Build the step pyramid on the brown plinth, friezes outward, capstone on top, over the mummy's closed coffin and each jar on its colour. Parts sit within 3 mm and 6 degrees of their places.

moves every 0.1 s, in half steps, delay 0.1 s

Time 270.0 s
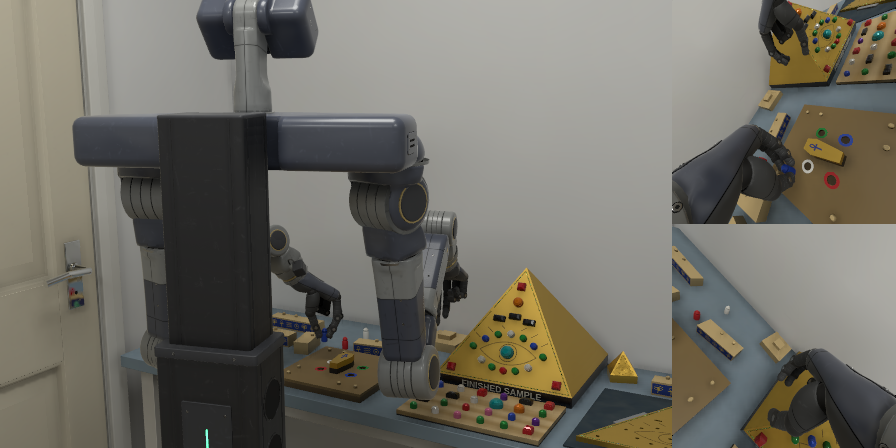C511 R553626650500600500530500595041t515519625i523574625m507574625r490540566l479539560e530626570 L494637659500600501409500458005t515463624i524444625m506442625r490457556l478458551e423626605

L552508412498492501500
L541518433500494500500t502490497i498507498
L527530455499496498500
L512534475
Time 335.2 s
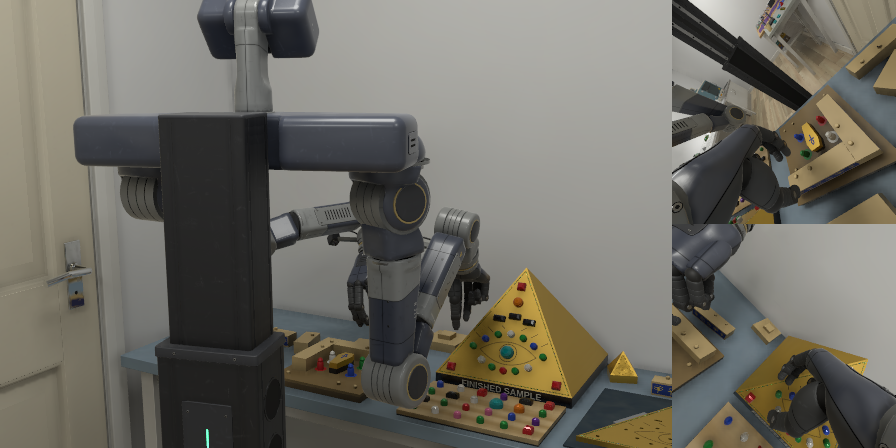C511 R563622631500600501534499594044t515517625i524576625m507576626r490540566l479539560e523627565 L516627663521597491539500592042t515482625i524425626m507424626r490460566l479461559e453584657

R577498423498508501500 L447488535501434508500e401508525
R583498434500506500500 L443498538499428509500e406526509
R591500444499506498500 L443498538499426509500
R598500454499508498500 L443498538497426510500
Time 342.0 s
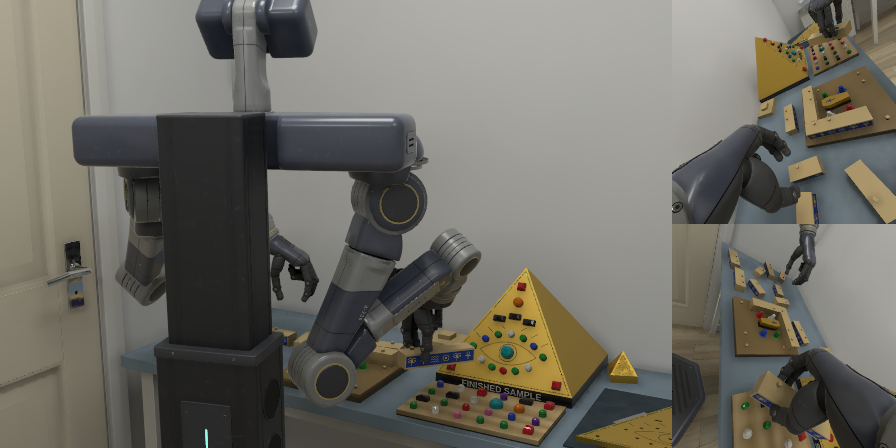C511 R535629607501600499463501593030t516525624i524569625m507569625r490543556l478542551e494621557 L474625694500600500401500513042t515482625i524425626m507424626r490460566l479461559e401602648

R411500562501442502500t502527491
R419500566501442502500
R431502564501446502500
R448510552503456501500t502526492i498487497m499487495
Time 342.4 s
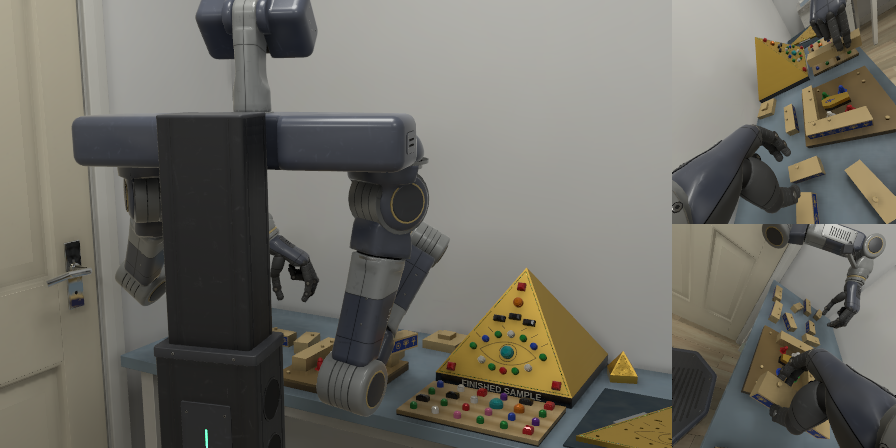C511 R516630621500600499427501568030t515525624i524569625m507569625r490543556l478542551e506624553 L474625693500600500401500513042t515482625i524425626m507424626r490460566l479461559e401603648

R467526534503472501500
R484538520501484502500
R494546508t502524492
R498546501
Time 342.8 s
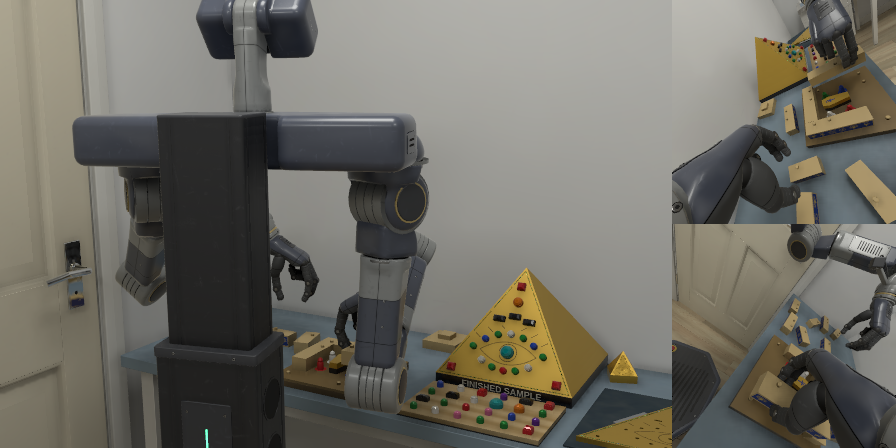C511 R510636628500600499415500553030t515525624i524569625m507569625r490543556l478542551e516626557 L474625694500600500401500513042t515482625i524425626m507424626r490460566l479461559e401603648

R499538498i498488497
R501526497t503525492
R502514499t503526492i498487496
hold
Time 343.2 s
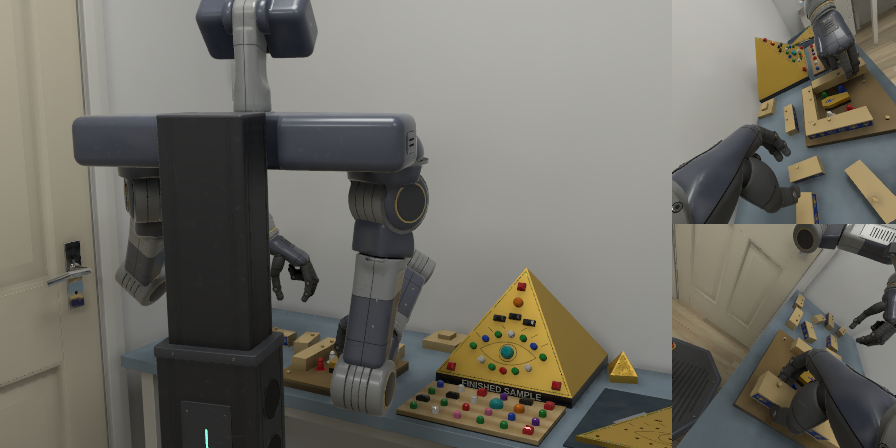C511 R510644628500600500415500553030t516525624i523569625m507569625r490543556l478542551e510625554 L474625693500600500401500513042t515482625i524425626m507424626r490460566l479461559e401603648

R501500497
Rt502527491i499486496m499486495
Rt502528490
hold
hold
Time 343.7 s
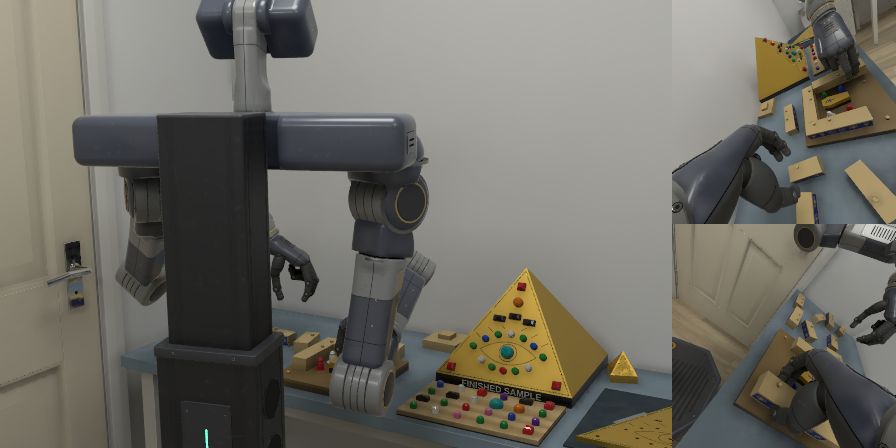C511 R510644628500600500415500553030t516525624i524569625m507569625r490543556l478542551e510625553 L474625694500600500401500513042t515482625i524425626m507424626r490460566l479461559e401603648

hold
hold
hold
hold
R501500497
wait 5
R500500500502498499500t503527491
R501502504503498497500
R499502504503498497500
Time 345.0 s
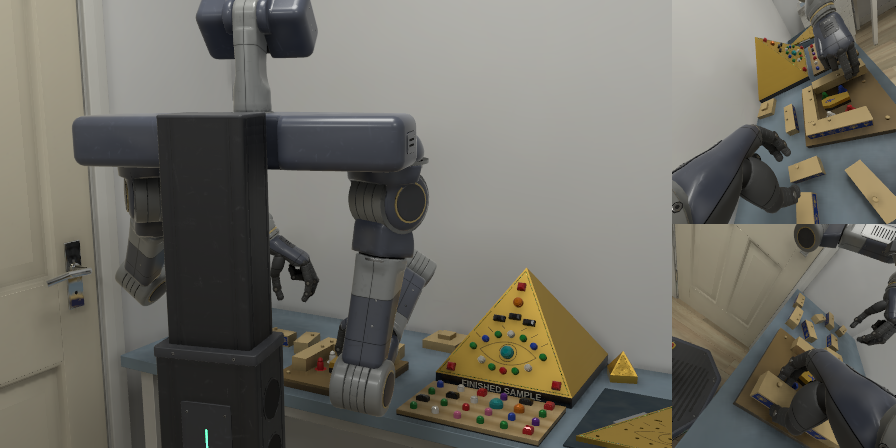C511 R510644628500600500415500552030t516525624i524569625m507569625r490543556l478542551e510625553 L474625694500600500401500513042t515482625i524425626m507424626r490460566l479461559e401603648

R499502503502498499500
R500506500
R501510497
R499510496
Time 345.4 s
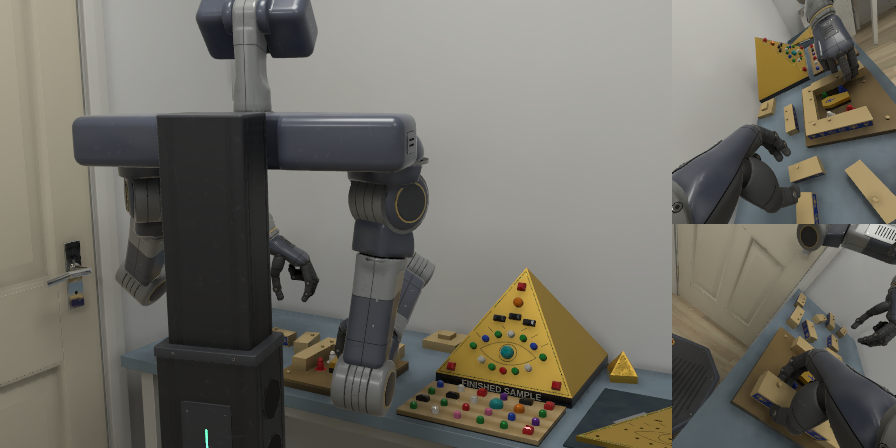C511 R510645629501600501414500551030t516525624i524569625m507569625r490543556l478542551e510625553 L474625694500600500401500513042t515482625i524425626m507424626r490460566l479461559e401603648

R499508498
hold
hold
hold
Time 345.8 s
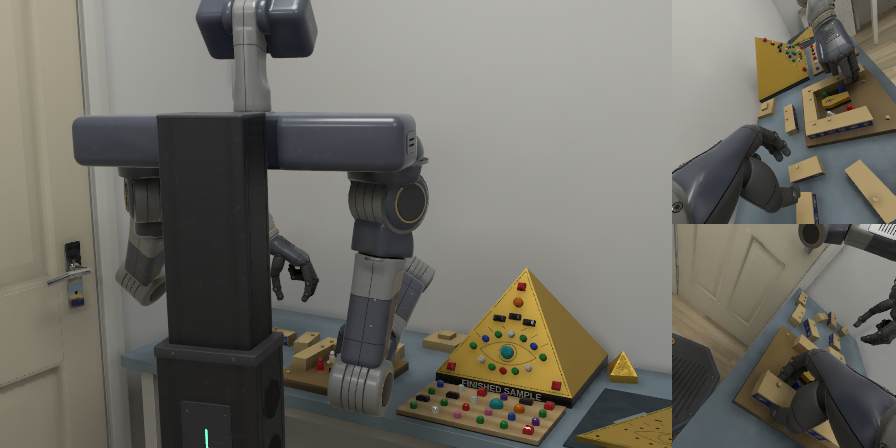C511 R510647629501600501414500551030t516525624i524569625m507569625r490543556l478542551e509624553 L474625694500600500401500513042t515482625i524425626m507424626r490460566l479461559e401603648

Rt502526492
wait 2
R501500497t501514497i499493499m499493498 Lt500501500i499499500
Rt500501500i500501500m500500501
Rt500499500i500502500m500502500
Rt500498500i500503500m500503500
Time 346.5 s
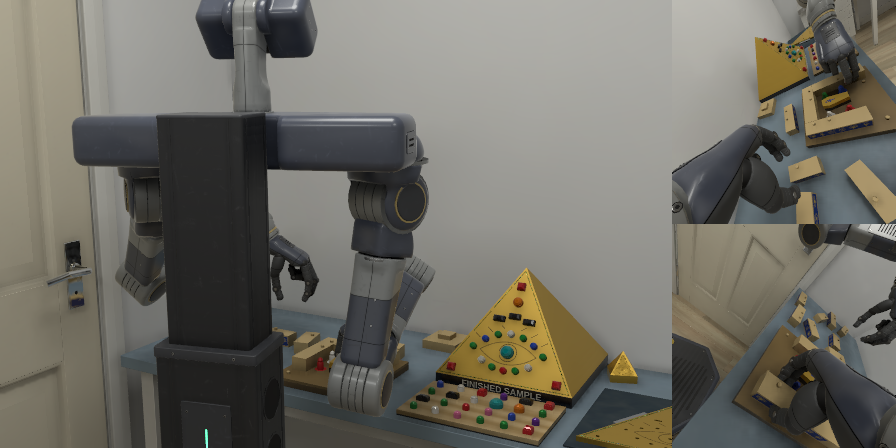C511 R510647629501600501414500551033t516523625i524571625m506570626r490543556l478542551e509624553 L474625694500600500401500513043t515482625i523424626m507424626r490460566l479461559e401603648

Rt500497500i500503500m500503500
Rt500495500i500504500m500504500r500499502l500499501
Ri500502500r500500504l501497503
Rt500498500r500499504l500499504
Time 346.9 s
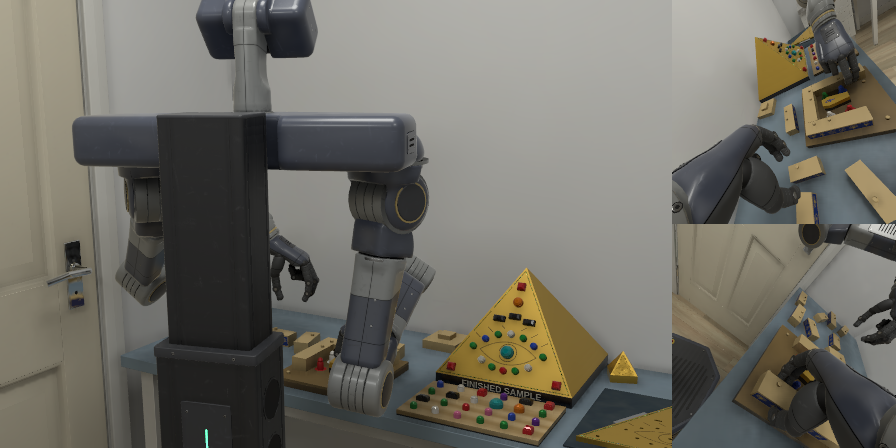C511 R510647629501600501414500551041t516519625i524575625m506575626r490542557l478541552e509624553 L474625694500600500401500513043t515482625i523424626m507424626r490460566l479461559e401603648

Rl500499503
Rr500497504l500501504
R499496498t499500500r500498504 L499498498
R499490498r500499504 L496498501500496500500
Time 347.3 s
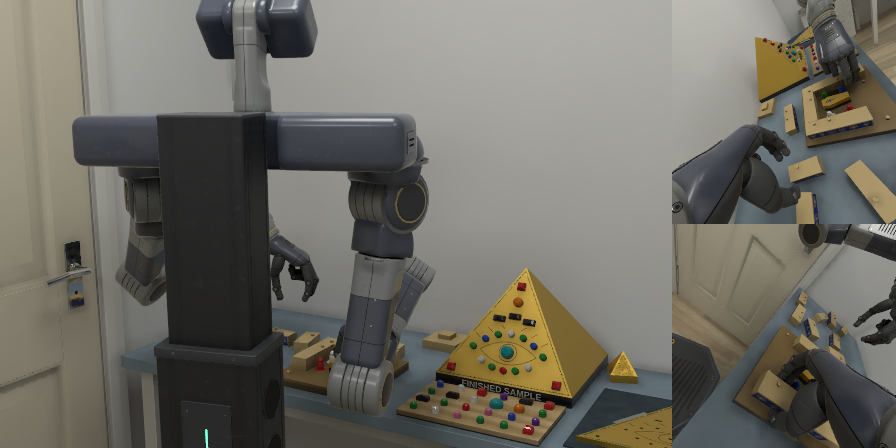C511 R510647629501600501414500551043t516518625i524575625m506576626r490540562l478540557e509624553 L474625694500600500401500513043t515482625i523424626m507424626r490460566l479461559e401603648

R499474498l500500501 L482498510500488500500
R499450498r500500502 L465500521500478500500
R493428504l500499501 L445500536500464500500
R480416515500504500500 L423500552500452500500
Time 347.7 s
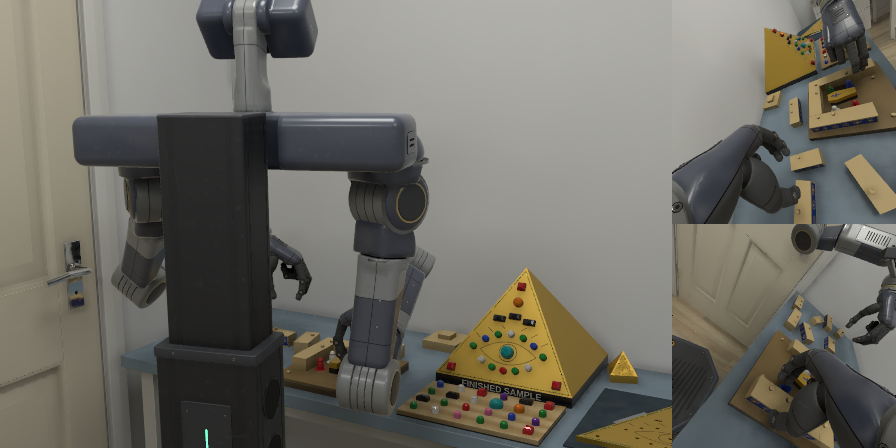C511 R510639629501600501414500551043t515518625i524575625m506576626r490540566l478540558e512625555 L469625697500600500400500501043t515482625i523424626m507424626r490460566l479461559e399603647

R459422535500510500500 L408508563502442499500
R435442556500516500500l501500501e594494582 L399522569500434500500
R425466570498524501500 L397538569500432500500
R430486575499532503500 L397550569500434500500e483514470
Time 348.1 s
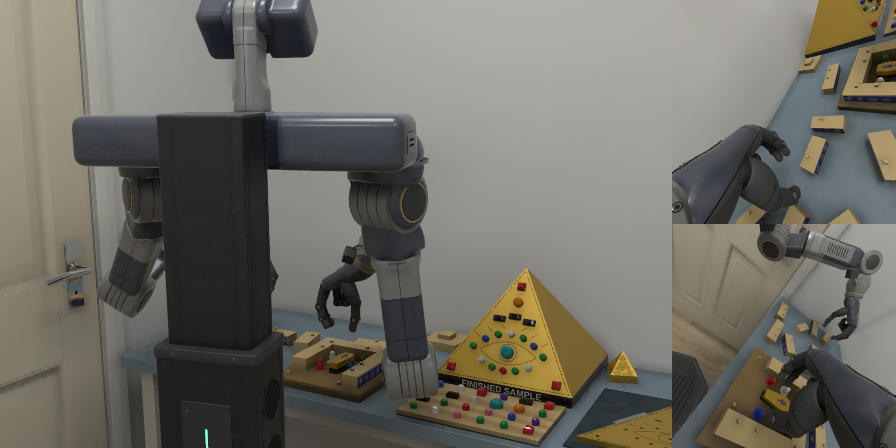C511 R499624639502600501419501559043t515518625i524575625m506576626r490540566l479539559e531626569 L448629712500600500410500456043t515482625i523424626m507424626r490460566l479461559e394607640

R452496565501536504500 L404554565501438502500
R488498544503538503500 L417550554501446502500
R533500516501538502500 L440540540503460501500
R575500489501536502500 L462530526503474501500
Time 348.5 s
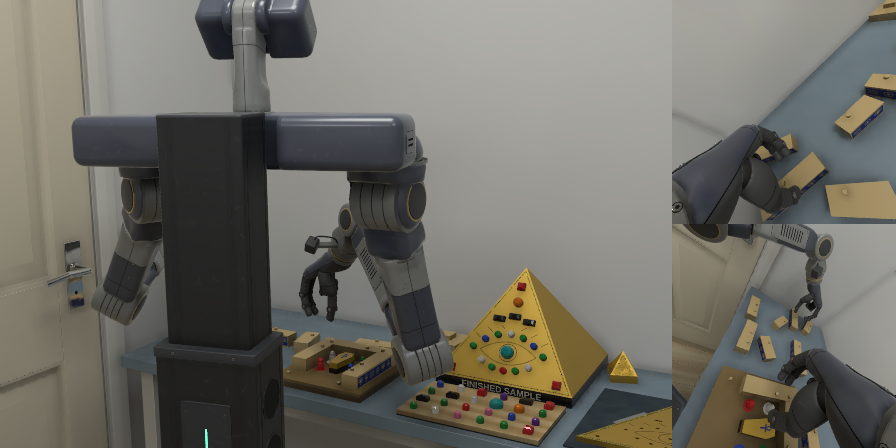C511 R492623651501600500437500578043t515518625i524575625m506576626r490540566l479540560e537623582 L428640725501600499437500422043t515482625i523424626m507424626r490460566l479461559e392609635

R602500471501532502500 L481520513503486501500
R613500459500528500500 L494510502
R598502460500522500500 L499502498500498500500
R571508467500514500500
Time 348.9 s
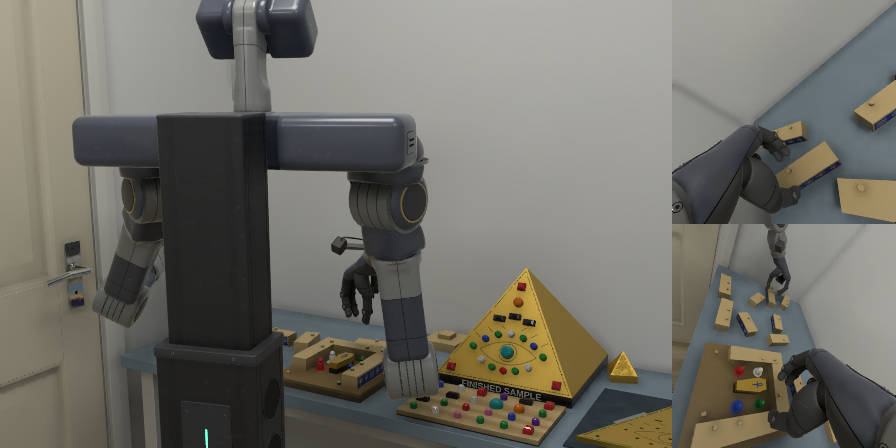C511 R514623645500600500458500591043t515518625i524575625m506576626r490540566l479540560e531626570 L424644728500600500445500417043t515482625i523424626m507424626r490460566l479461559e392610634

R542510479499506498500
R518508492
R505506496
hold
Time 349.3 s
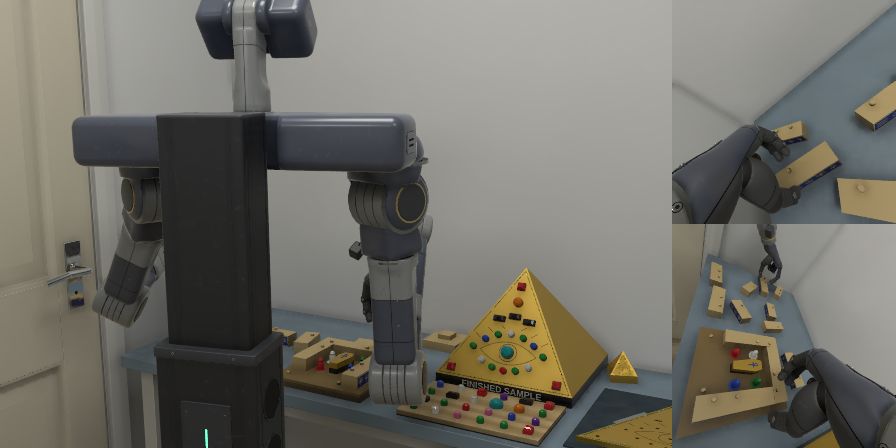C511 R521625642500600500462500592043t515518625i524575625m506576626r490540566l479540560e525626565 L424644728501600500445500416043t515482625i523424626m507424626r490460566l479461559e392610634

R501500497 L501498497
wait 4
L503498497
hold
hold
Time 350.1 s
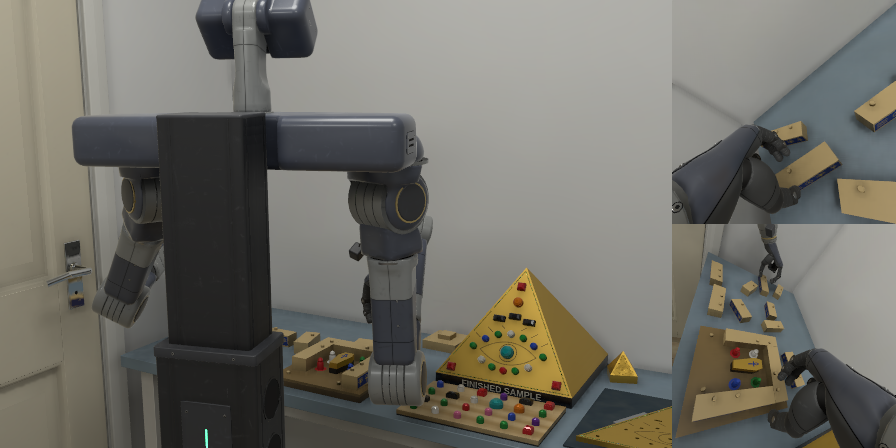C511 R521625642501600500462500592043t515518625i524575625m506576626r490540566l479540560e525626564 L424644728501600500445500416043t515482625i523424626m507424626r490460566l479461559e392610634

hold
L501510497501502502500
L503520497
L503526497
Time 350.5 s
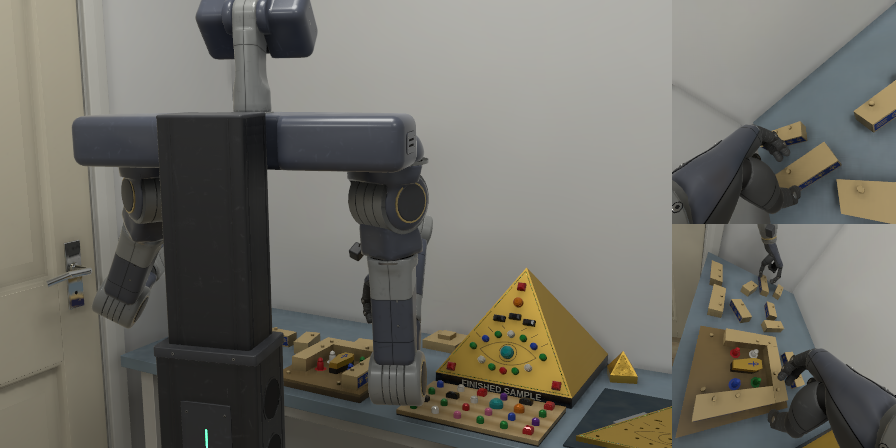C511 R521625642501600500462500592043t515518625i524575625m506576626r490540566l479540560e525626564 L424645728500600500445500417043t515482625i523424626m507424626r490460566l479461559e393610634

L501526497
L501518497
L501510497
hold
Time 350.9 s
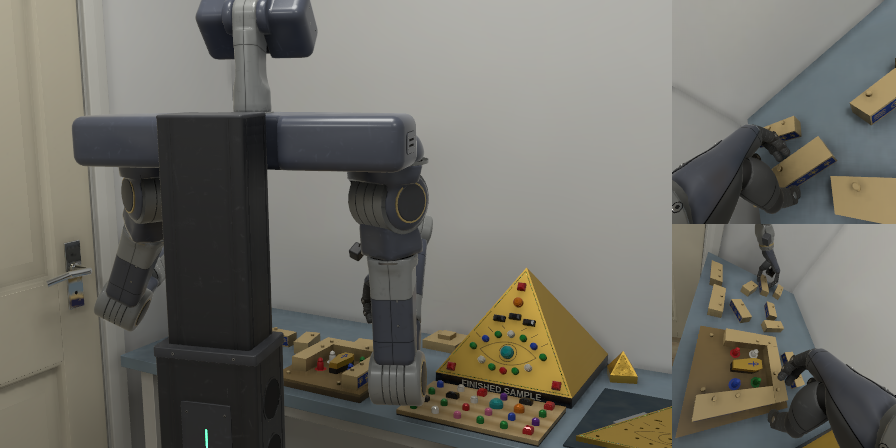C511 R521625642501600500462500592043t515518625i524575625m506576626r490540566l479540560e525626564 L425651728500600500444500417043t515482625i523424626m507424626r490460566l479461559e394612633

hold
hold
L499498498
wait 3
Lt500494500i500506500m500506500
hold
Lt500494500i500507500m500506500
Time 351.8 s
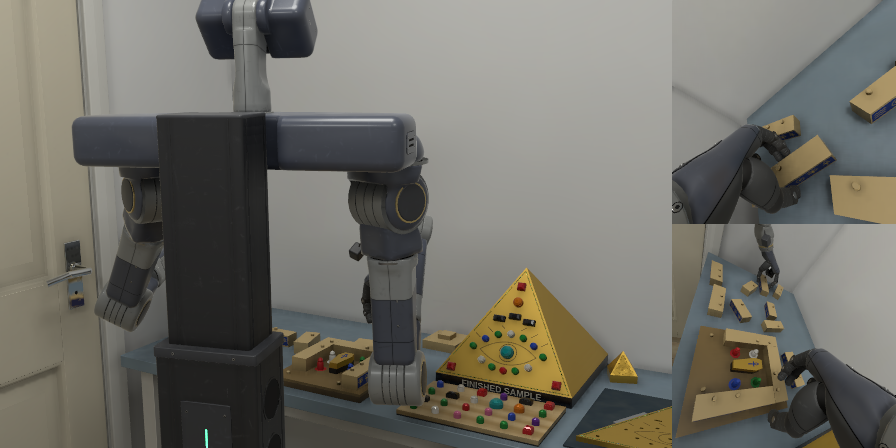C511 R521625642500600500462500592043t515518625i524575625m506576626r490540566l479540560e525626564 L425652728500600500444500417041t515481625i523425626m507426626r490460566l479461559e394612633

Lt500494500i500506500m500505500
Lt501488497i500506498m499506498r500500499
Lt502477493i499510497m499510496r500500497l501499498
L501494497t502472491i499512496m499512495
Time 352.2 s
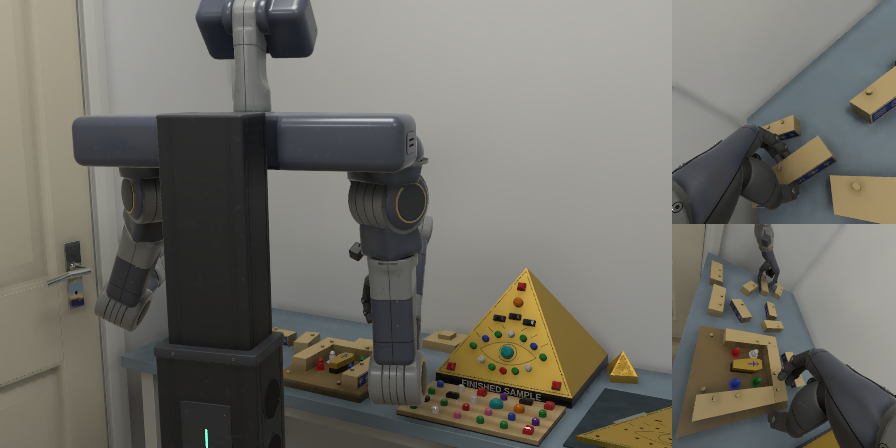C511 R521625642500600500462500592043t515518625i524575625m506576626r490540566l479540560e525626564 L425651728500600500444500417031t515477625i524431626m507431626r490460566l479461559e394612633

L501486497i499513496r500500497l501500497
L501468497t502473491i498514496m499513495r500500497l500500498
L501444497r500500497l500500498
L506430492t503474491r500500497l500500498e484484514
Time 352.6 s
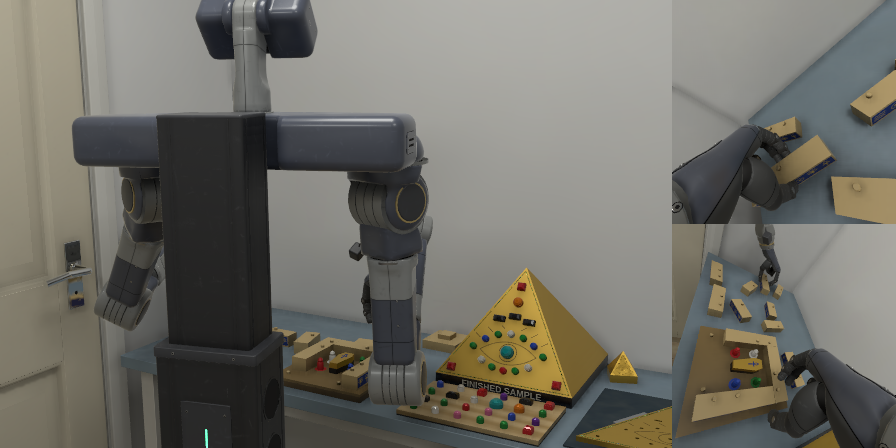C511 R521625642501600500462500592043t515518625i524575625m506576626r490540566l479540560e525627564 L425648728500600500444500417029t515476624i524431625m506431626r490460562l479461556e393611633

L514430485
L532446470i499513497m500512495r500499497l500499498
L555470450
L575488428
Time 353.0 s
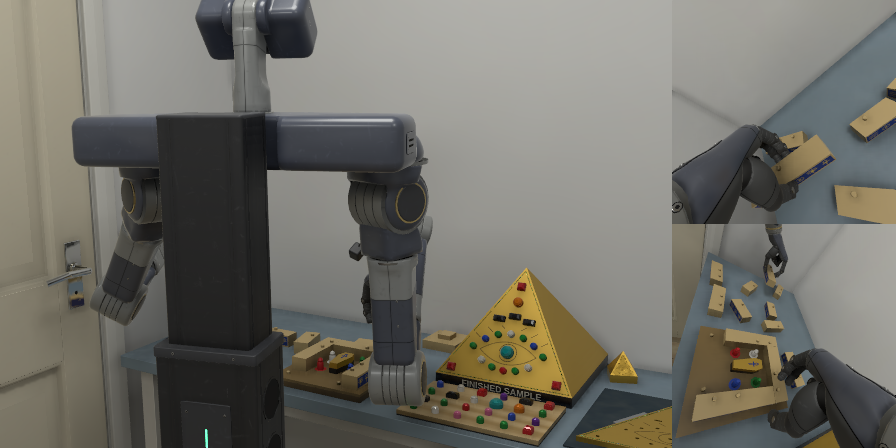C511 R521625642501600500462500592043t515518625i524575625m506576626r490540566l479540560e525627564 L428635725500600500444500417029t515476624i523431625m506431625r490460559l479460554e391610634

L588496413t502474492i499514496m500513495r499499498l500499498
L593498402500498500500
L591498397e534532450
L587498396t502475492r500498499
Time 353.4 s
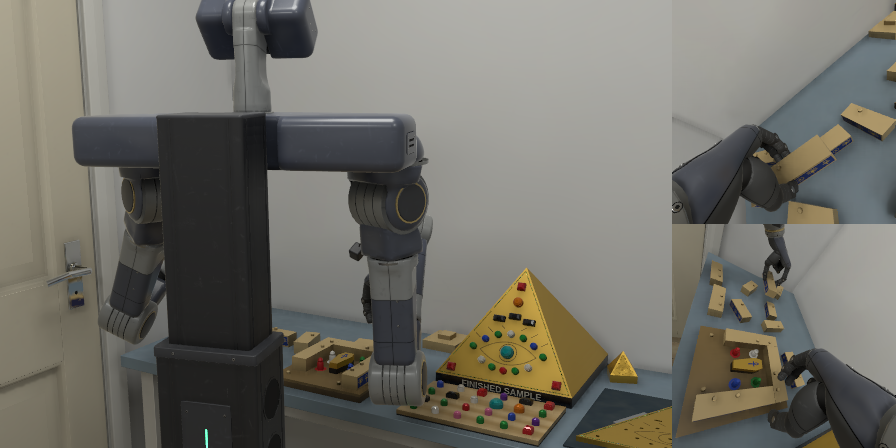C511 R521625642501600500462500592043t515518625i524575625m506576626r490540566l479540560e525627564 L446633707500600501445500416029t515475624i524431625m507431625r490458556l478459551e398617625

L581500396
L576500394
L571498393500498500500
L567498393
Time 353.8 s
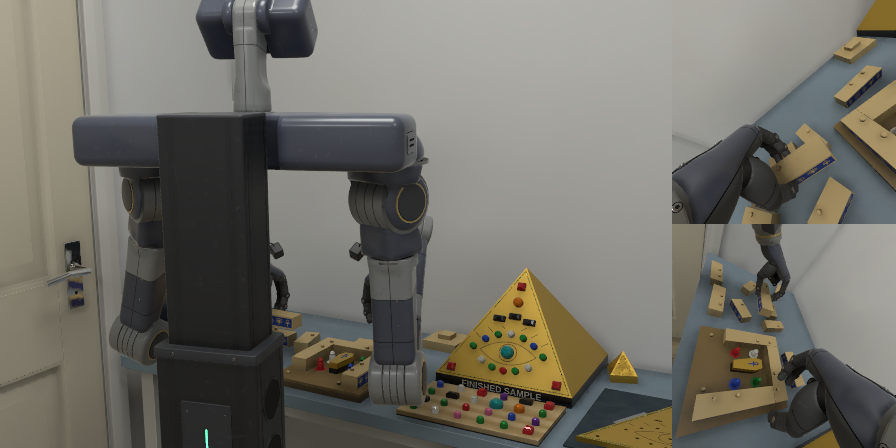C511 R521625642500600500462500592043t515518625i524575625m506576626r490540566l479540560e525626564 L465633684500600501445500416029t515476624i524431625m507431625r490457556l478459551e407624612

L562500390
L555500390
L549500390498498501500
L542500395e538488394
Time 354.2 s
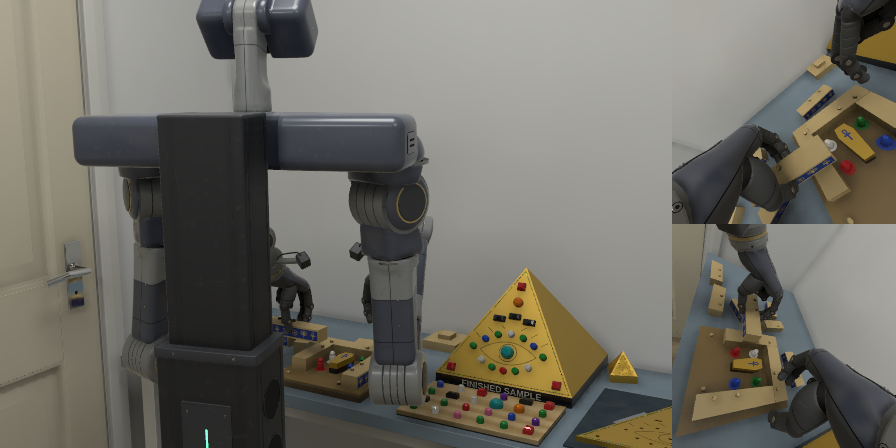C511 R522625642500600500462500592043t515518625i524575625m506576626r490540566l479540560e525626564 L479633660500600501446501416029t515476624i524431625m507431625r490457556l478459551e418626594

L533500406t502476493i498512497m499512496e524480399
L523504426500500500500e508480423
L515512451
L507524472
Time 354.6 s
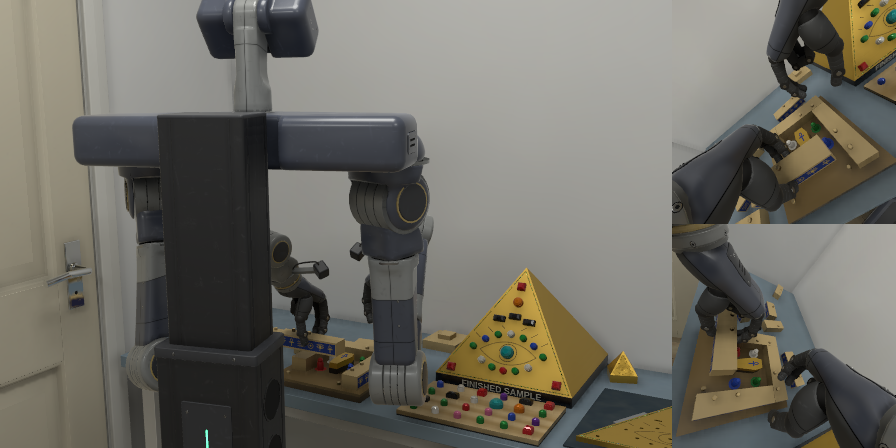C511 R522625642500600500462500592043t515518625i524575625m506576626r490540566l479540560e525626564 L487634640500600500447500415030t515476624i523431625m506431625r490457556l478459551e423623574

L502536489
L499538496
L497532499
L499522498t501475492i499513496m500512495
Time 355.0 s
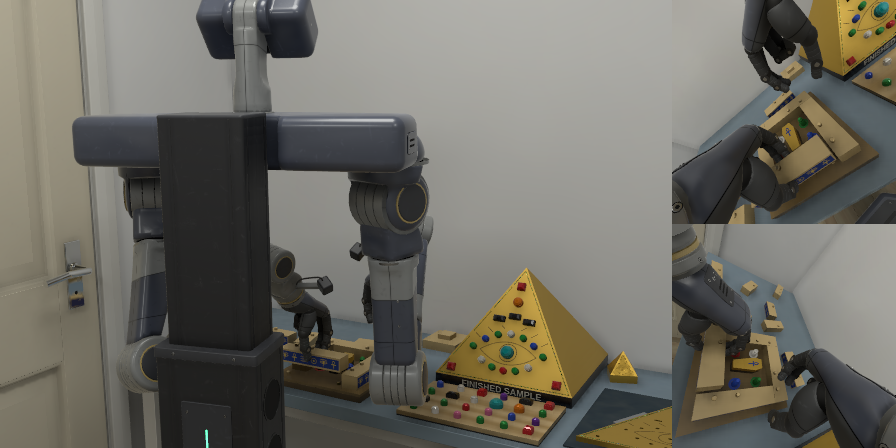C511 R522625642500600500462500592043t515518625i524575625m506576626r490540566l479540560e525627565 L488641636500600500447500415030t515476624i523431625m506431625r490457556l478459551e421620566

L499512496
L499504498
Lt502473491i499513496m499513495
Lt503472491i499514496
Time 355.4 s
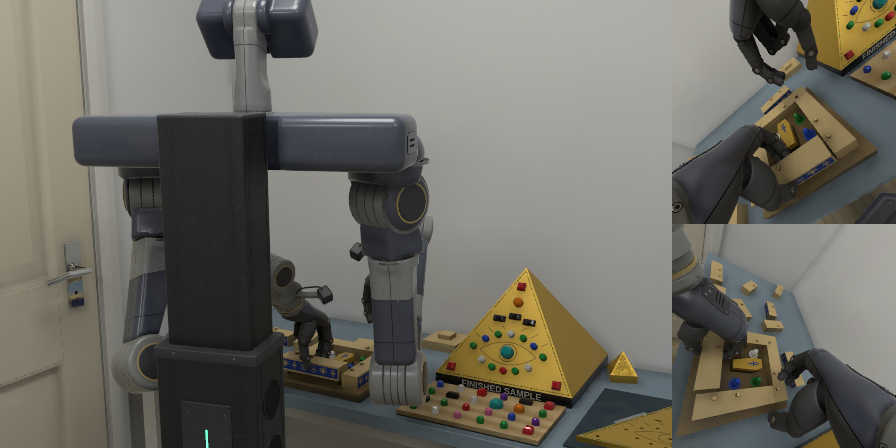C511 R522625642500600500462500592043t515518625i524575625m506576626r490540566l479540560e525627564 L488644636500600500447500415029t514476624i523431625m507431625r490457556l478459551e420619563

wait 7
L497500499
L496500499
hold
hold
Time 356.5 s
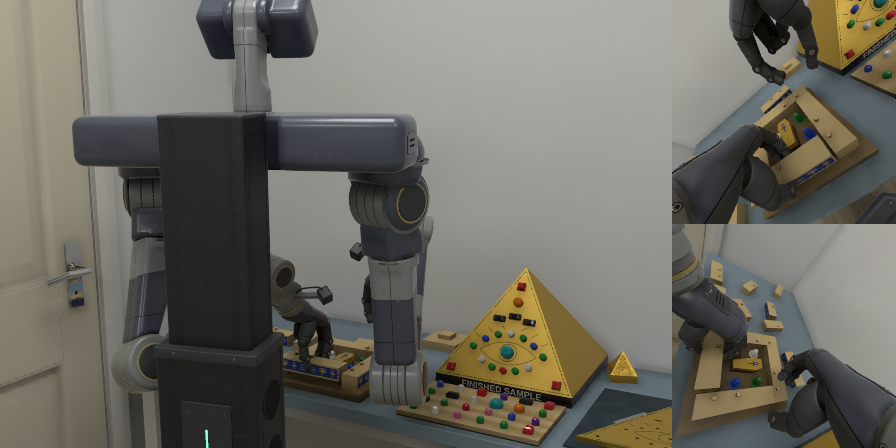C511 R522625642500600500462500592043t515518625i524575625m506576626r490540566l479540560e525627564 L487644636500600500447500415029t514476624i524431625m506431625r490457556l478459551e420619563

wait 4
L502500499
L506500498500498500500
L506500498
L504502499
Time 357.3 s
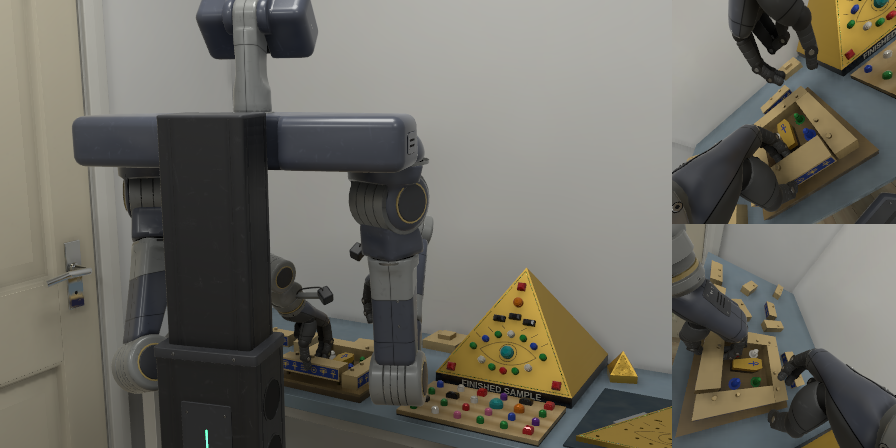C511 R522625642500600500462500592043t515518625i524575625m506576626r490540566l479540560e525627564 L488644636500600500448500415029t514476624i524431625m506431625r490457556l478459551e420619564

L502506499
L499510498
L497510499
L499508498
